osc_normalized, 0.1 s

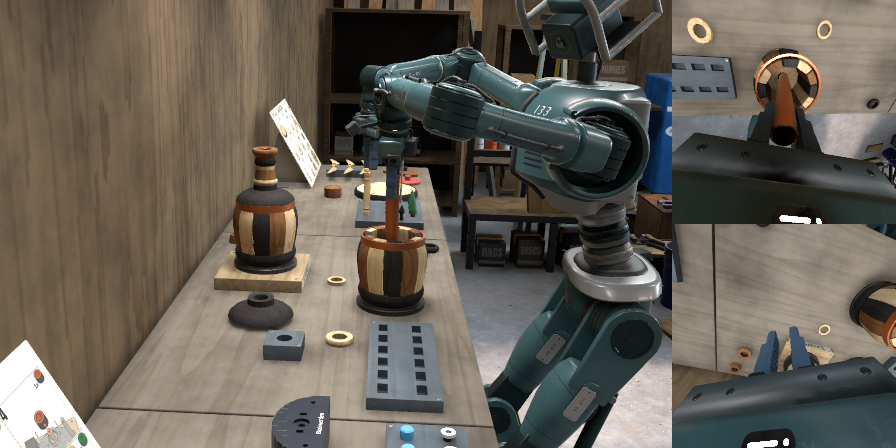R 467 -266 252, 3 2 -100, -51 86 0, 17. L 411 50 262, -2 -12 -99, -16 -98 12, 27. Base. Camera 416 1632 634, 7 -96 -27, -100 -8 2

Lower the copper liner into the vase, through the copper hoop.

[0.000, 0.000, 0.000, 0.000, 0.000, 0.000, 0.69, -0.002, 0.003, -0.012, 0.000, 0.000, 0.000, 1.00, 0.000, 0.000, 0.000]
